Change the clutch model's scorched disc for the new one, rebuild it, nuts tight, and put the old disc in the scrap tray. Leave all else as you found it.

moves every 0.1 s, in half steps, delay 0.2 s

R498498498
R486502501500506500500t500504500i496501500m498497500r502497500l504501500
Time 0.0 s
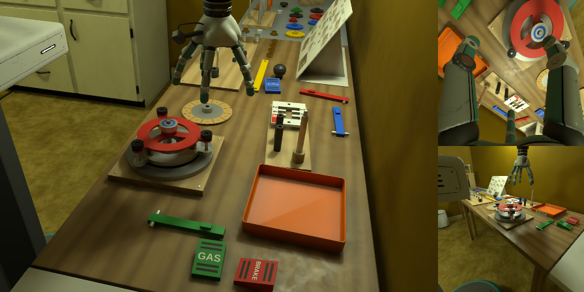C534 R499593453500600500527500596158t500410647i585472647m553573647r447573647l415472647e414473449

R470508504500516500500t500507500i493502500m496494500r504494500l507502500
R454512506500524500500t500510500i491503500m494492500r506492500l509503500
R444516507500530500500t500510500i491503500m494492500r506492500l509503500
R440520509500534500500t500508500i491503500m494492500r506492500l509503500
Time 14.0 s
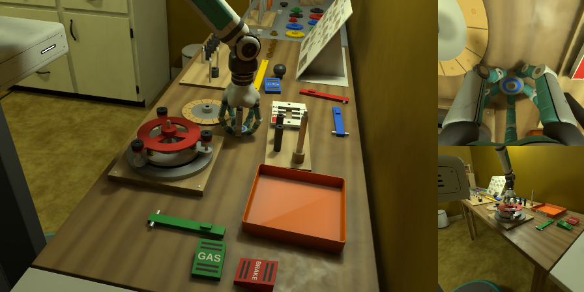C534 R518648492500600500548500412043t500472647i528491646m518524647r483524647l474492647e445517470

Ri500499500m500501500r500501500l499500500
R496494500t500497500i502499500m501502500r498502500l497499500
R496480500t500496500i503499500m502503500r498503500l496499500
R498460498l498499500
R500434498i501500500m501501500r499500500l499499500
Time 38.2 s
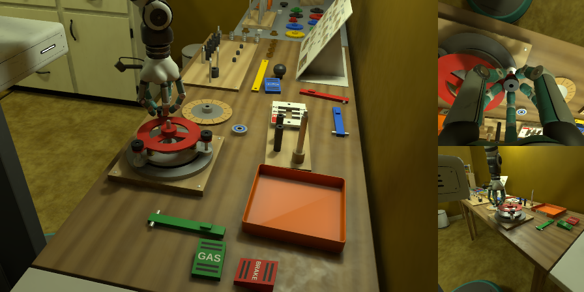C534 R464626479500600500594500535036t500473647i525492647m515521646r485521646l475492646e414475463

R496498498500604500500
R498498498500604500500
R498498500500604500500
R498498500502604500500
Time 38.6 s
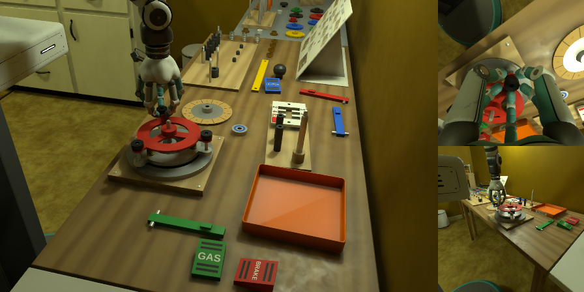C534 R464626479500600499594500466036t500473647i525492647m515521646r485521646l475492646e414475463

R498498498500604498500
R498498498500604500500
R496498500500602500500
R498498498500604500500
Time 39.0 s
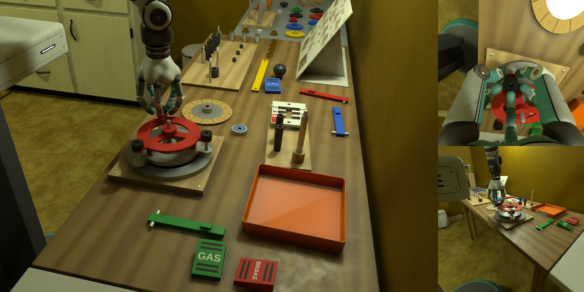C534 R464626479500600500533500406036t500473647i525492647m515521646r485521646l475492646e414475463

R498498498500604498500
R498498498500604498500
R496498498500604500500
R498498498500604500500
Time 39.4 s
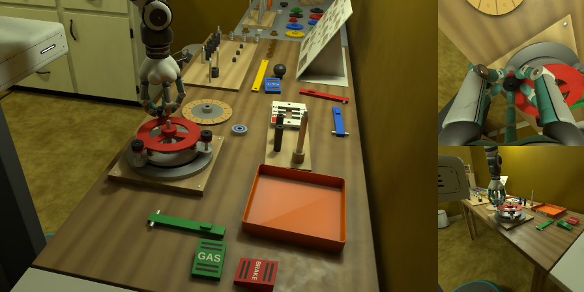C534 R463626479500600500455500410036t500473647i525492647m515521646r485521646l475492646e414475463

R498498500500600500500
R498498500500568500500
hold
R498498498500504500500
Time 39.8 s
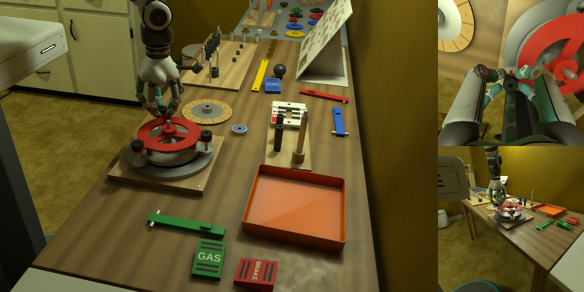C534 R463626479500600500413500450036t500473647i525492647m515521646r485521646l475492646e414475463

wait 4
R498500498
hold
hold
R498498500
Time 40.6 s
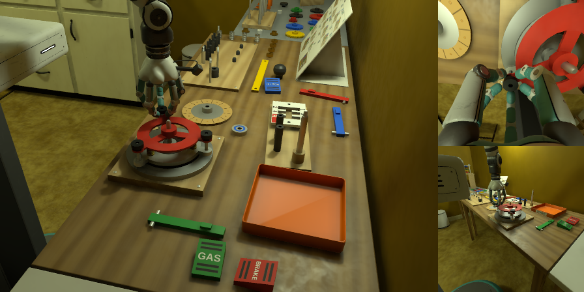C534 R464626479500600500413499451036t500473647i525492647m515521646r485521646l475492646e415475463

hold
Rt500503500i497501500m499499501r501499501l502501501
Rt500505500i494502500m498497501r502497501l504501501
R498498498500496498500t500505500m497496500r503496500l505501500
R498498498500494498500t500505500i495502500m497495500r504495500l506502500
R496498498500478500500t500502499i496501498m498497498r502497498l504501498
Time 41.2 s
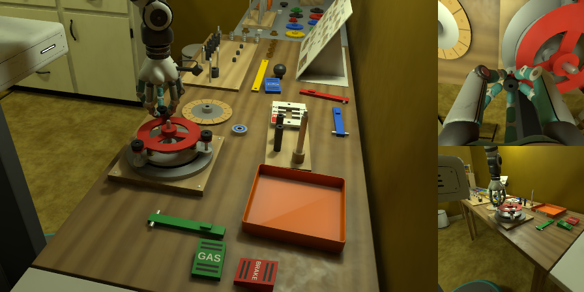C534 R464626479500600500413500450030t500478647i520493647m514519647r487518647l478493647e415475463

R496498498500440500500t500505497i492503495m496494496r505493496l508503496
R498498498500408500500t500509495i487504493m493491494r507490493l512504493
R498498498500398500500t500511494i485504492m493489493r509489492l513505492
R496496498500396500500l514505492
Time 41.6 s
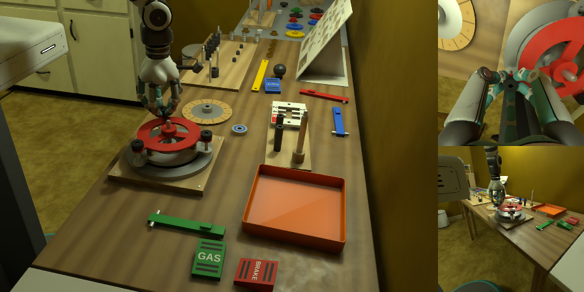C534 R464626479500600500433500426025t500479646i519494646m512516646r488516646l481493647e415475463

R496496498500396500500r508489493
R496496498500396500500l513505493
R496496498500396500500
R496496498500396502500
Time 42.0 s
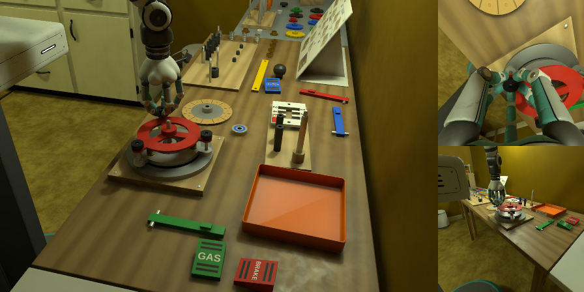C534 R464626479500600500506500400024t500479646i518494646m511516645r489516646l481493646e414475463

R496496498500396502500
R496496498500396500500
R496496498500396500500
R496496498500396500500
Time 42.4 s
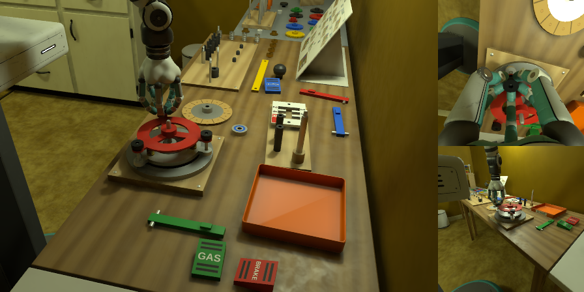C534 R464626479500600500575500434024t500479646i518494646m511516645r489516646l481494646e415475463

R498496498500396500500
R498496498500396500500
R498496498500396500500
R498496498500396500500r506488493
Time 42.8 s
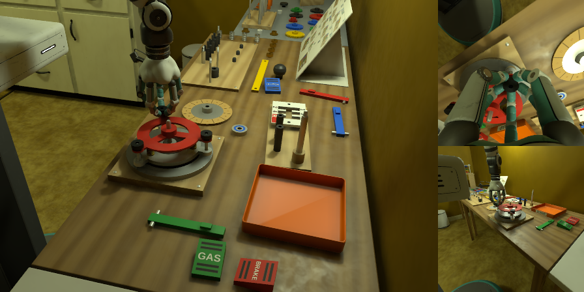C534 R464626479500600500598500518024t500480646i518494646m511516645r489516646l481494646e415475463

R498496498500396500500
R498496498500396500500
R498496498500396500500
R498496498500396500500
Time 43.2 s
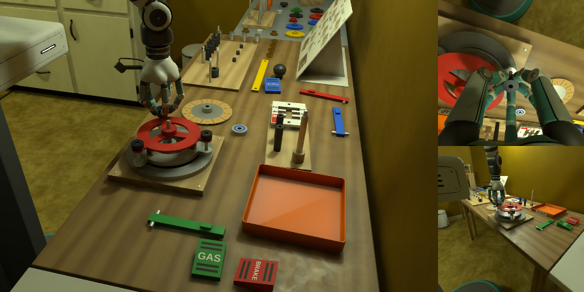C534 R464626479500600500564500577024t500480646i518494646m511516645r488516646l481494646e415475463

R498496498500396500500
R498496498500396498500
R498496498500396498500m495489494
R498496498500396500500
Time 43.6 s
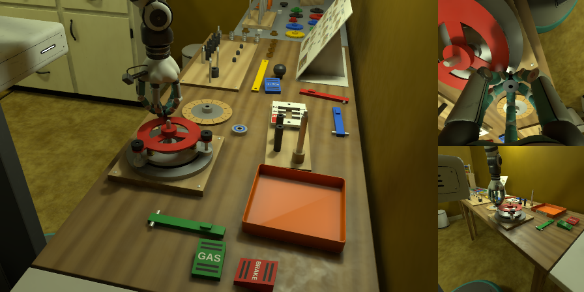C534 R463626479500600500490500600024t500480646i518494646m511516645r488516646l481494646e415475463

R498496498500396500500
R498496498500396500500
R498496498500396500500
R498496498500398500500
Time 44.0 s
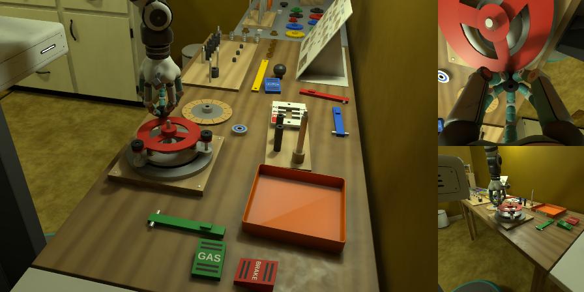C534 R463626479500600500422500563024t500480646i518494646m511516645r488516646l481494646e415475463

R498496498500402500500
R498496498500436500500
R498496498500476500500
hold
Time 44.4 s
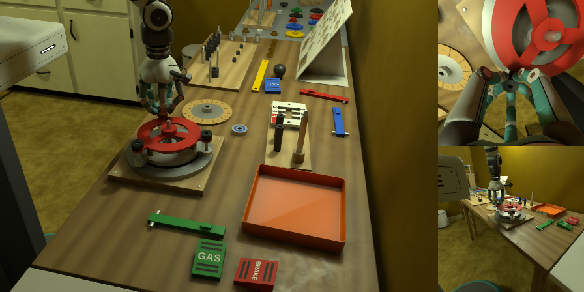C534 R464626479500600500400500494024t500480646i518494646m511516645r488516646l481494646e415475463

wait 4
R498494498
hold
hold
Rt500506497i492502496m498494497r504493496l508503496
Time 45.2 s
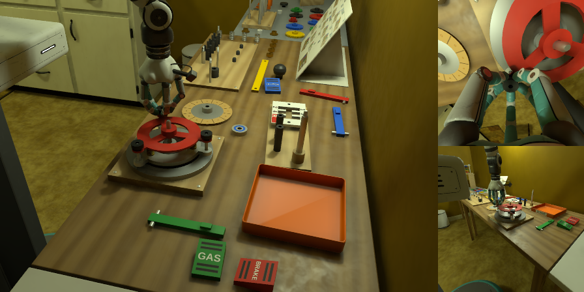C534 R464626479499600499401499490024t500479646i518494646m511516645r488516646l481494646e415475463

R498494498502502498500t500501500i499500500m500499500r500499500l501500500
R498494498502506498500t500499500i501500500m500501500r500501500l499500500
R498496498500514500500
R498498500500548500500t500499499i501500499m501500499r500500499l500500499
R496498500500584500500m501501499r499500499l500499499
R496498498500600500500t500497500i503499500m502503500r498501500l497498500
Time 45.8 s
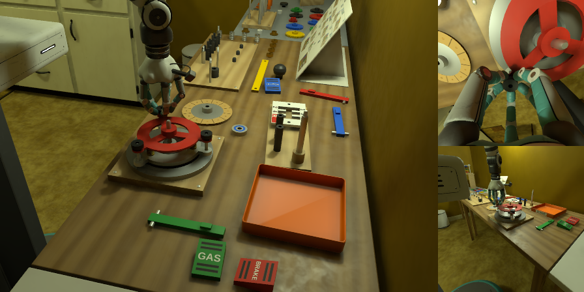C534 R464626479500600500400500500028t500478646i520493647m512517646r488519647l479493647e414475463

R498498498500604500500r498502500l497498500
R498498498500604500500
R498498498500604500500i503499500
R498498498500604500500t500499500m501501500r499501500l499500500
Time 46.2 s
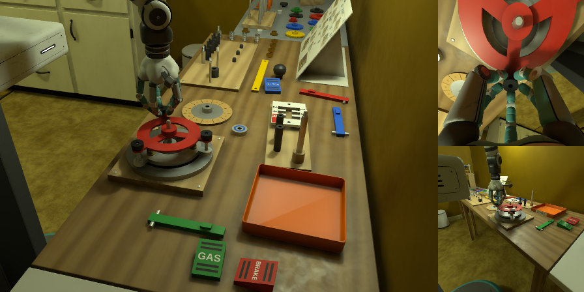C534 R464625479500600500428500569033t500475646i522493646m514520646r486520646l476492646e414475463

R498498500500604500500t500499501m501501501
R498498500500604500500
R498498498500604500500
R498498498500604500500r500501501
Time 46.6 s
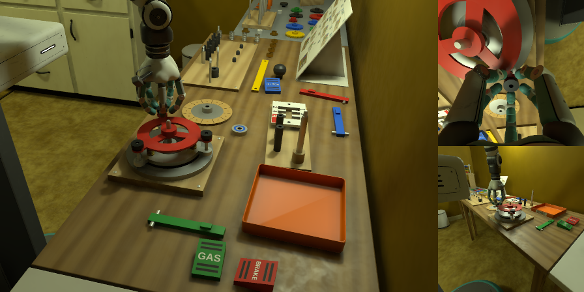C534 R464625479500600500499500600035t500474646i525492646m515521646r485521646l475492646e414475463

R498498498500604500500
R498498498500602500500
R498498498500602500500
R498498500500604500500
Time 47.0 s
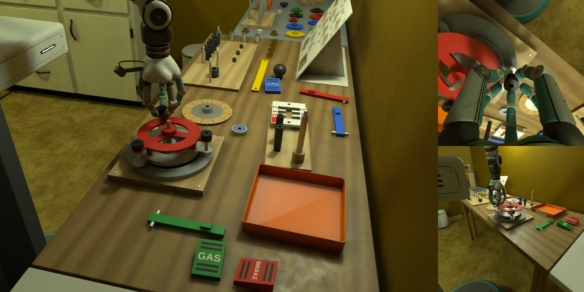C534 R464625479500600500570500571036t500474647i525492646m515521647r485522647l475492646e414475463

R498498500500604498500
R496498498500604498500
R496498498500604500500
R498498498500604500500
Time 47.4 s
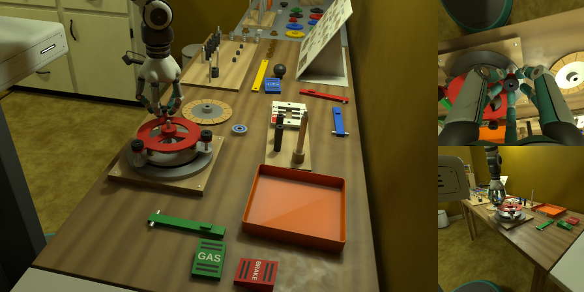C534 R464625479500600500600500500036t500474647i525492646m515521647r485522647l475492646e414475463

R498498498500604500500
R498498498500604500500
R498498498500604498500
R498498500500604498500
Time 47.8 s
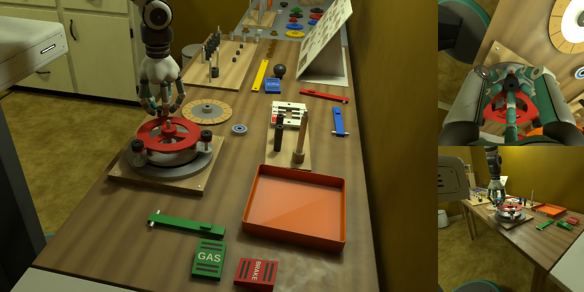C534 R463625479499600500570500428036t500474647i525492646m515521647r485522647l475492646e414475463

R498498500500602500500
R498498498500602500500
R498498498500604498500
R498498498500604498500
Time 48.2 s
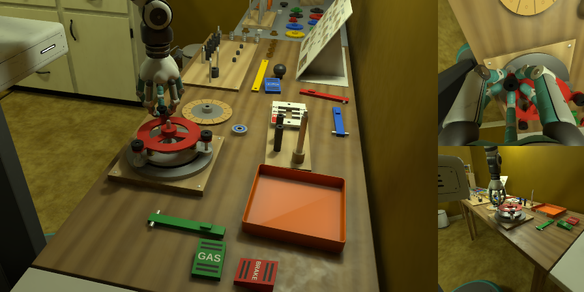C534 R464625479499600500488500401036t500474647i525492646m515521647r485522647l475492646e414475463

R498498498500604500500
R498498498500604500500
R498498500500576500500
R496498500500534500500
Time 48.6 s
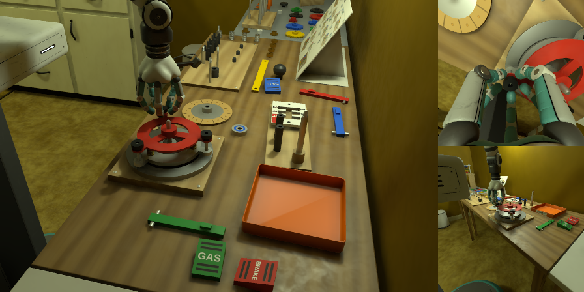C534 R464625479500600500421499439036t500474647i525492646m515521647r485522647l475492646e414475463

hold
R498498498
hold
hold
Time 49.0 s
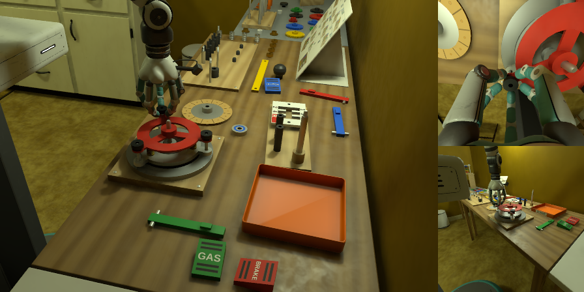C534 R463625479499600500412499452036t500474647i525492646m515521647r485522647l475492646e414475463

hold
R498500500
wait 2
R498498498t500501500r500499500
R498498498500498498500t500505500i497501500m498497500r502496500l503501500
Rt500506500i496502500m497496500r503495500l504502500
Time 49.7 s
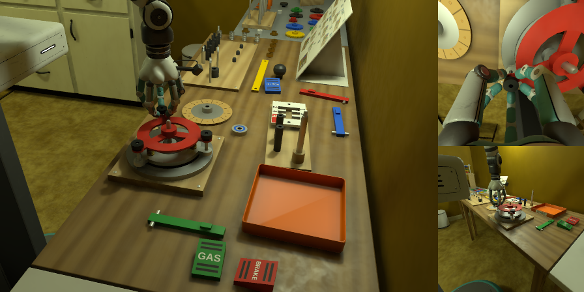C534 R464626479499600500413499452036t500474647i525492646m515521647r485522647l475492646e414475463

R496498498500496500500t500506500i496502500m497496500r504495500l504502500
R498498498500486500500i495502500m497496500r503496500l504502500
R498498498500452500500t500502499i497501500m499498500r501499499
R496498498500416500500t500506497i495501497m497495497r505494496l506502497
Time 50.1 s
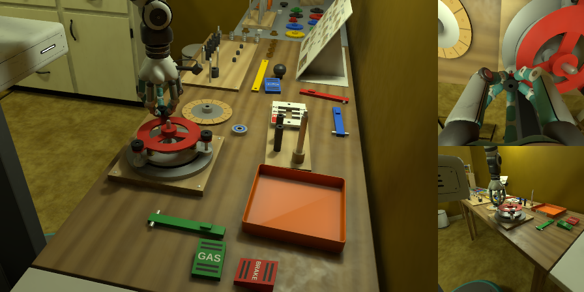C534 R464626479500600500415500447026t500480648i521494647m512517647r487517648l479493647e414475463

R496498498500400500500t500510495i490503494m493490494r509489493l511504494
R498498498500396500500t500512494i486504492m491488492r510487491l514505492
R498496498500396500500
R498496498500398500500i487503493l513504493
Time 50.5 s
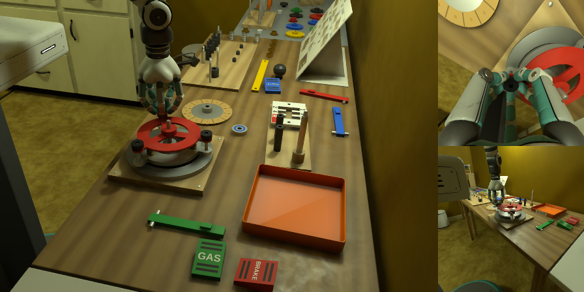C534 R464626479500600500470500405023t500480647i520494646m511515646r488516647l480494646e414475463

R498496498500398500500
R498496498500396502500
R496496498500396502500
R496494498500398500500
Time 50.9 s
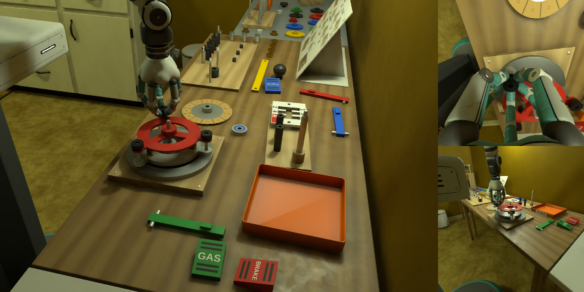C534 R464626479500600500547500412023t500480647i519494646m511515646r488515646l481494646e414475463

R496494498500398500500
R496494498500396500500
R498494498500396500500
R498494498500398500500
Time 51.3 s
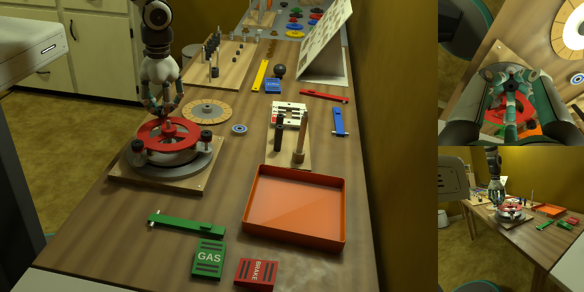C534 R464626479500600500596500471023t500481647i519494646m512515646r488515646l481494646e414475463

R498494498500398500500
R498494498500396500500
R498494498500396500500t500512494i487502494m491490493r510489493l513503493
R498494498500398500500
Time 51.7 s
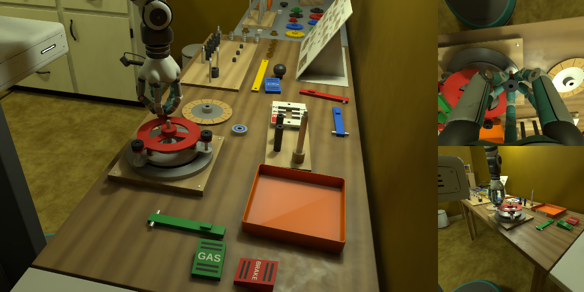C534 R464626479500600500583500556023t500481647i519494646m511515646r488516646l481494646e414475463

R498494498500398500500
R498494498500396500500
R498494498500396500500
R498496498500398500500
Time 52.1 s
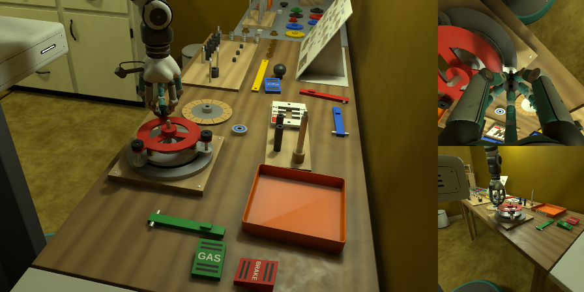C534 R464625479500600500529500596023t500481647i519494646m511516646r488516647l481494646e414475463

R498498498500398500500
R498498498500396500500
R496498498500400500500
R498496498500432500500
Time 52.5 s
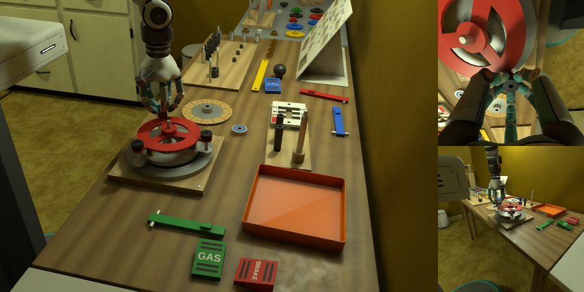C534 R464625479500600500452500588023t500481647i519494646m511516646r488516647l481494646e414475463

hold
Rt500510495i489501494m492491494r509490493l512501494
R498498500500500498500t500508496i491500496m494493496r507492495l509500496
hold
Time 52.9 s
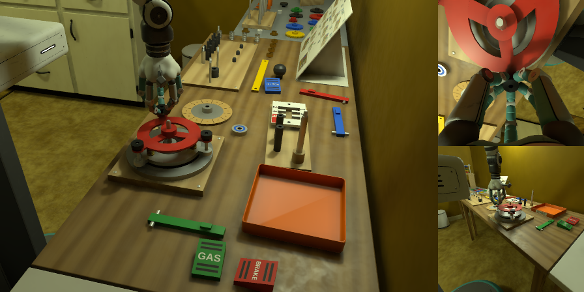C534 R464625479500600500428500570023t500481647i519494646m511516646r488516647l481494646e414475463

hold
R496486500502508500500
R496474502502518500500
R496472506500528500500
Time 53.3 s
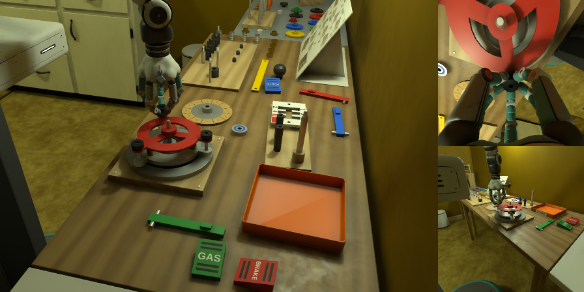C534 R464623479500600500431500573023t500480647i519494646m512516646r488516647l480494646e413474462

R497478512500534500500
R497482518500536500500t500509495i490501495m493493495r508492494l510501495
R495486522500536500500t500510495i489502494m492492494r509491493l512501494
R495488526500536500500t500511494i487502493m491490493r509489492l513502493
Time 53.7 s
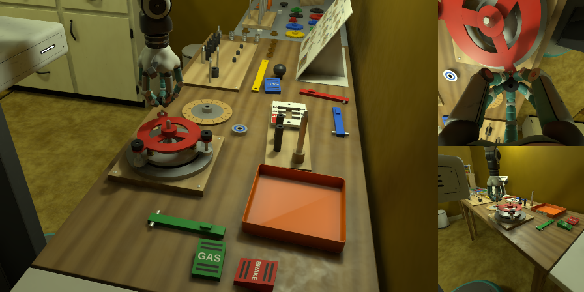C534 R463619482500600500449500586023t500480647i519494646m512516646r488516647l480494646e409472463

R496490528500534500500t500512494r510489492l514502493
R496494528500534500500
R496496530502536500500t500510495i489501495m492492494r508491494l511501494
R496498532502536500500t500509495i491501495m493494495r507492495l510500495
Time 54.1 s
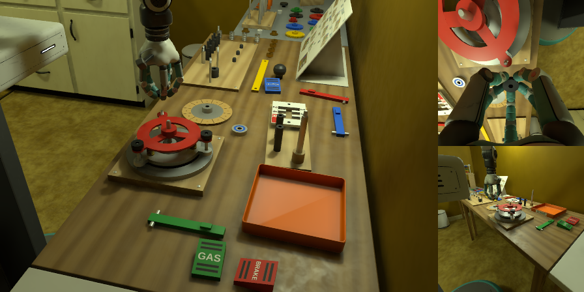C534 R463617489500600500478500597023t500481647i519494646m511515646r488516646l481494646e408472465

R494498532500536500500
R494502530500536500500t500511494i489502494m492492494r508491494l512501494
R496504528500536500500i487502494m492491494r509490493l513502493
R497506524500536500500t500512494m491490493r510489493l514502493
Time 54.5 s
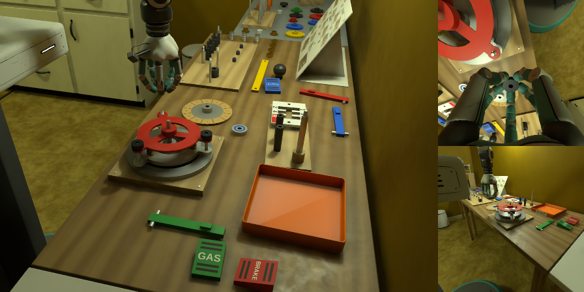C534 R462618496500600500502500600023t500480646i519494645m511516646r488516646l481493646e408473469

R495510522502534500500
R495512518502534500500t500510495i489501495m493492495r508491494l511501495
R497514516500536500500t500508496i491501496m494494496r507493495l509501496
R497518514500536500500t500509496l510501495
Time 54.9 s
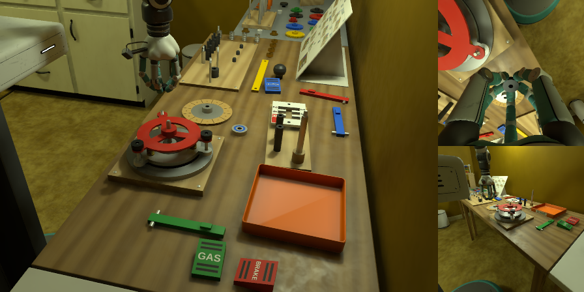C534 R462620501500600500529500596023t500480646i519494646m511515646r488516646l481493646e410475472

R497520512500536500500
R499522510502536500500l509501496
R498524506502536500500
R496526504500536500500
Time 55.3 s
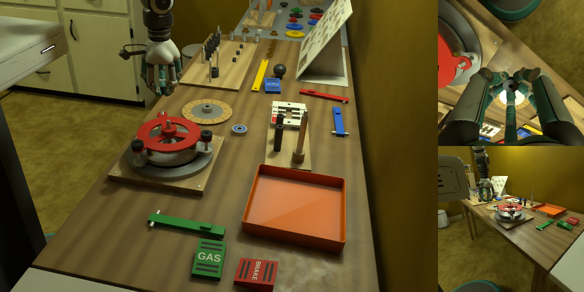C534 R461625504500600500554500584023t500480647i520494646m511516646r488516646l480493646e413478475

R496530504500534498500
R498544502500526498500
R498558498500518500500
R498566498t500510495r507492495l510501495
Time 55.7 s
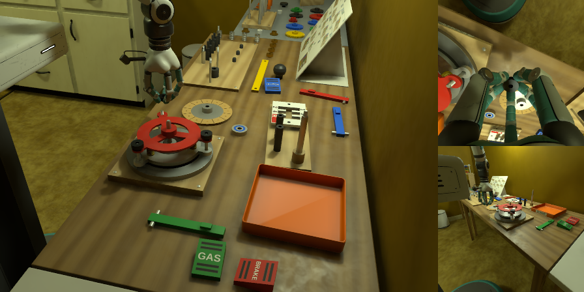C534 R461633505500600500573500568023t500480647i520494646m511516646r488516646l480493646e417482478

R498564498t500511495i489501495m493492495r508491494l512501494
R498548498t500512494i487502494m492491494r509490493l513502493
R498528498r509489493l514502493
R496512498t500511495i489501495m493492495r508491494l512501494
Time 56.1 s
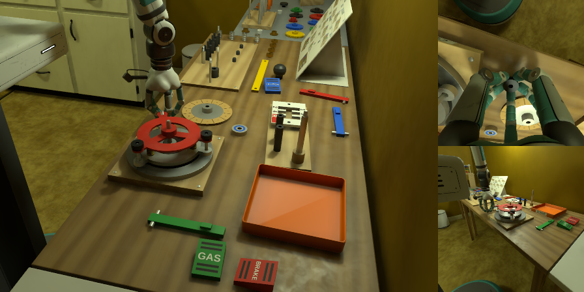C534 R461648505500600500576500565023t500481647i519494646m511515646r488516646l481493646e424492483

Rt500509496i491501496m494494497r507493496l509501496
Rt500509495i490501495m494494496r507492495l510501495
Rt500510495i489501494m492492494r508491494l512501494
Rt500508496i491501495m494493495r506492495l510501495
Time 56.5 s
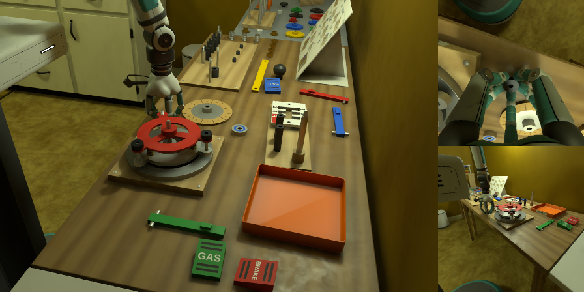C534 R461649505500600500576500565023t500481646i519494646m512516646r488516646l481494646e425493483

R498498500t500503499i497500499m498498499r502497499l503500499
Rt500499500i500500501m500500501r500501500l499500500
Ri501500500m501501500r500501500
R498498498t500499500r500501500l499500500
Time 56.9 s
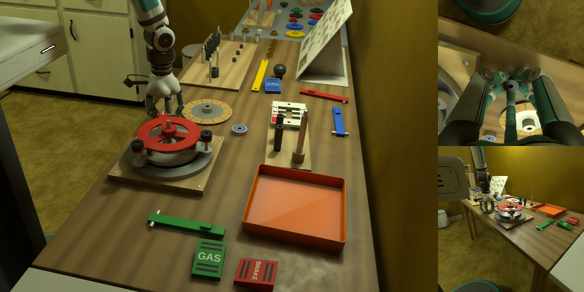C534 R461648505500600500576500565025t500480647i521493646m512516647r488516647l480493646e425493483

Rt500499500i501499500m501501500r500501500l499499500
Rt500497500i503499500m502503500r498503500l497499500
Rt500492500i506498500m503505500r495506500l494498500
Rl495498500
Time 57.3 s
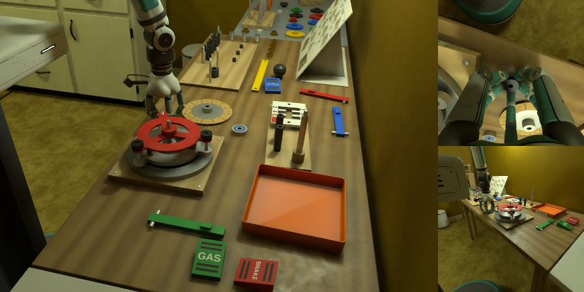C534 R461648505500600500576500565030t500477647i523493646m514518646r487519647l477493646e425493483

Rt500496500i503499500r498503500l497499500
Rm501502500
hold
Rt500501500
R498494498
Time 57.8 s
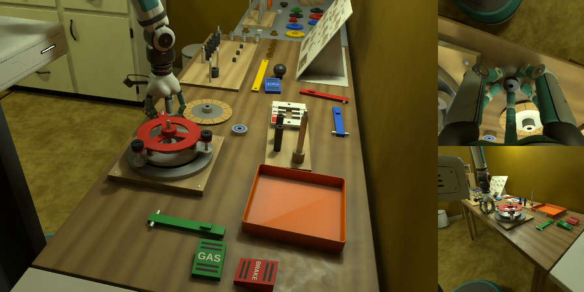C534 R461648505500600500576500565040t500471647i527491646m516523646r484523647l473491646e425493483

R498490498
R498480500
R498466500
R498442498
R498422498
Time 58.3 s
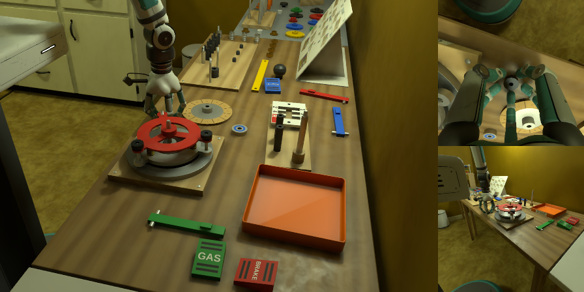C534 R461645505500600500576500565040t500472647i527491646m516523646r484523647l473491646e423490482

R498412498500502500500
R496414498500504500500
R498430496500516500500
R498450494500530500500
